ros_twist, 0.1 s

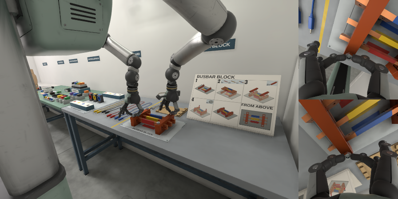R 524 -82 68, 5 9 -99, 42 90 10, 11, tips 0 -16 129, 23 82 144, 0 12 131, -23 78 145. L 382 98 67, -3 9 -100, 34 -93 -10, 11, tips 0 17 129, 23 -78 145, 0 -12 130, -23 -78 145. Base. Camera -135 -450 387, 75 60 -29, 61 -79 -7

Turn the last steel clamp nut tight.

right_twist: {linear: {x: 0.000, y: -0.008, z: -0.001}, angular: {x: 0.00, y: 0.00, z: -1.80}}
right_gripper: {position: 0.000}
right_thumb: {thumb_x: 0.000, thumb_y: 0.000, thumb_z: 0.000}
right_index: {index_x: 0.000, index_y: 0.000, index_z: 0.000}
right_middle: {middle_x: 0.000, middle_y: 0.000, middle_z: 0.000}
right_ring: {ring_x: 0.000, ring_y: 0.000, ring_z: 0.000}
left_twist: {linear: {x: 0.004, y: 0.001, z: -0.005}, angular: {x: 0.01, y: 0.00, z: -2.09}}
left_gripper: {position: 0.000}
left_thumb: {thumb_x: 0.000, thumb_y: 0.000, thumb_z: 0.000}
left_index: {index_x: 0.000, index_y: 0.000, index_z: 0.000}
left_middle: {middle_x: 0.000, middle_y: 0.000, middle_z: 0.000}
left_ring: {ring_x: 0.000, ring_y: 0.000, ring_z: 0.000}
cmd_vel: {linear: {x: 0.000, y: 0.000}, angular: {z: 0.00}}
